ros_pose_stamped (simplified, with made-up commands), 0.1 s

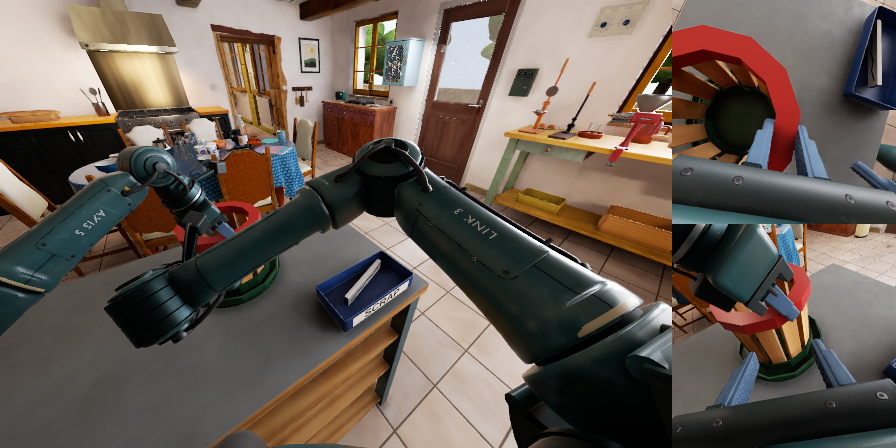R 492 69 186, 86 -11 -50, -13 -99 0, 65. L 582 47 179, 18 -40 -90, -92 -39 -1, 26. Base. Camera 113 -31 491, 78 -29 -56, -35 -94 0
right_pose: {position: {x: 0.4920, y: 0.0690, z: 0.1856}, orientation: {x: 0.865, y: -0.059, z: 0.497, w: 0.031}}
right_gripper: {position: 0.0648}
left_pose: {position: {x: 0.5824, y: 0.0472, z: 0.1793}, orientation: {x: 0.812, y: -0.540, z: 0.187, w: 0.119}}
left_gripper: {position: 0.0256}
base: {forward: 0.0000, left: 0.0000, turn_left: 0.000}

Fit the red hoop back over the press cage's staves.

right_pose: {position: {x: 0.4917, y: 0.0689, z: 0.1857}, orientation: {x: 0.865, y: -0.060, z: 0.497, w: 0.031}}
left_pose: {position: {x: 0.5821, y: 0.0467, z: 0.1779}, orientation: {x: 0.812, y: -0.540, z: 0.186, w: 0.121}}
left_gripper: {position: 0.0436}
base: {forward: -0.0001, left: -0.0001, turn_left: 0.000}
